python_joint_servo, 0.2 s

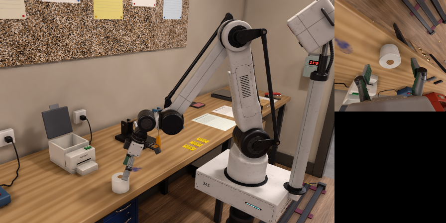R joints 44 16 147 0 70 0, 415 -377 89, 25 -25 -94, 70 71 0, 108. Torso joints 243. Base. Camera 1157 442 751, -73 -59 -33, -64 77 4
arm.servo_j([0.774, 0.283, 2.560, -0.003, 1.214, 0.007])
arm.gripper.move(0.108)
torso.move(0.243)
base.move(0.000, 0.000, 0.000)

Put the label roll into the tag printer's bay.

arm.servo_j([0.774, 0.396, 2.588, -0.007, 1.309, 0.007])
